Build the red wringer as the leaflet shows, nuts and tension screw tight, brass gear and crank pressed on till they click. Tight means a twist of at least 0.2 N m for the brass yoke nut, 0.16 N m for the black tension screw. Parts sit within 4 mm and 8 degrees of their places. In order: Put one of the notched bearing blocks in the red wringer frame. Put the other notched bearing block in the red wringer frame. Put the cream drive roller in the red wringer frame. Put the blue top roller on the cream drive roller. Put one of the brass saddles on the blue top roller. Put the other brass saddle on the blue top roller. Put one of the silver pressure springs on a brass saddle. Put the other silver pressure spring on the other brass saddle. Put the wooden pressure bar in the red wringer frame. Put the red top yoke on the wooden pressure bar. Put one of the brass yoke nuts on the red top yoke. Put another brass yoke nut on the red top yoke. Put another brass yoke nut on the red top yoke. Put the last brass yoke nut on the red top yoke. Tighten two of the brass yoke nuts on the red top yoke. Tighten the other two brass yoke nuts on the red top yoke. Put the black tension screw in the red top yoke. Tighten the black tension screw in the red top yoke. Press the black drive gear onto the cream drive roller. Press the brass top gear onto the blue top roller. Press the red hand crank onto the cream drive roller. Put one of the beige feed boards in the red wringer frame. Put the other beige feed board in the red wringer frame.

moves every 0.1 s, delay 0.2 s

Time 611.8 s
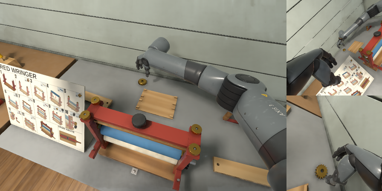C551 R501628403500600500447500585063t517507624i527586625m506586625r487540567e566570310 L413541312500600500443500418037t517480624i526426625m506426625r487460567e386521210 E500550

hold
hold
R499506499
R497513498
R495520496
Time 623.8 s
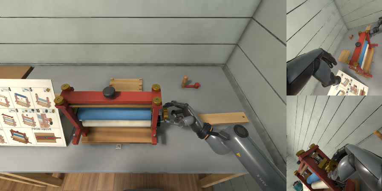C551 R522611320400499499499482598034t516521623i526571625m506572625r486543556e603603215 L413541312500600500443500418037t517480624i526426625m506426625r487460567e386521210 E500550

R496499500
R495499500
hold
hold
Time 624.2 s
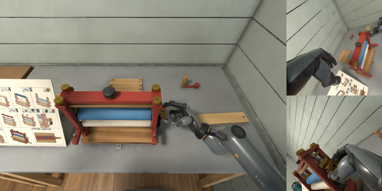C551 R521611320400499500500483598034t516521623i526571625m506572625r486543556e603603216 L413541312500600500443500418037t517480624i526426625m506426625r487460567e386521210 E500550

hold
R496499499
R492499499
R492499500
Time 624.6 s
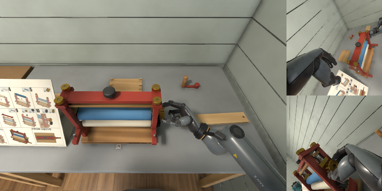C551 R520611320400499500500483598034t516521623i526571625m506572625r486543556e603604216 L413541312500600500443500418037t517480624i526426625m506426625r487460567e386521210 E500550

R494499499
R494499499
R493499499
hold
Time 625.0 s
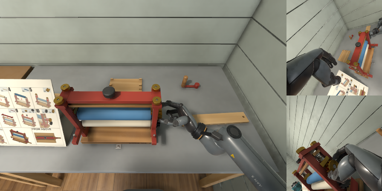C551 R518611320400499500500483598034t516521623i526571625m506572624r486543556e603604217 L413541312500600500443500418037t517480624i526426625m506426625r487460567e385521210 E500550

hold
R493498499
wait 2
R495498499 L497501499
R497499499
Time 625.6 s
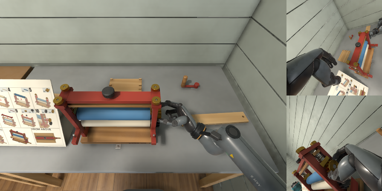C551 R517611320400499500500483598034t516521623i526571625m506572624r486543556e602604217 L413540312500600500443500418037t517480624i526426625m506426625r487460567e385521210 E500550

R498499499
R500498499 L499500500
R502498499
R503499499
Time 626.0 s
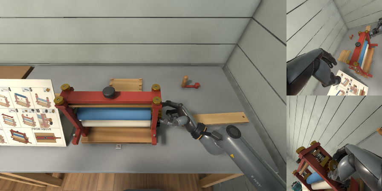C551 R518611320400499500500483598034t516521623i526571625m506572624r486543556e603604217 L413541312500600500443500418037t517480624i526426625m506426625r487460567e386521210 E500550

hold
R503499499 L501499499
hold
hold
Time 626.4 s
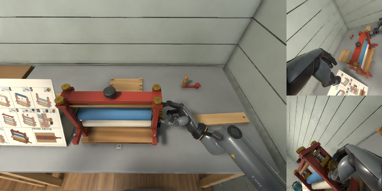C551 R518611320400499500500483598034t516521623i526571625m506572624r486543556e603604216 L413541312500600500443500418037t517480624i526426625m506426625r487460567e386521210 E500550

R501499500
R499499500t505531491i499484496m500483494
R499499499t502511498i500494499m500494498
R499499499t500499500i500501500m500501500
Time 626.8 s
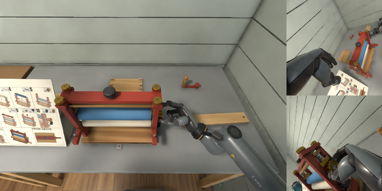C551 R518611320400499500500483598034t516521623i526571625m506572625r486543556e603604217 L413541312500600500443500418037t517480624i526426625m506426625r487460567e386521210 E500550

Rt500499500i500501500m500501500 L499500499
R499499499t500499500i500502500m500502500
Rt500498500i500502500m500502500
Rt500494500i501506500m500505500r500499502
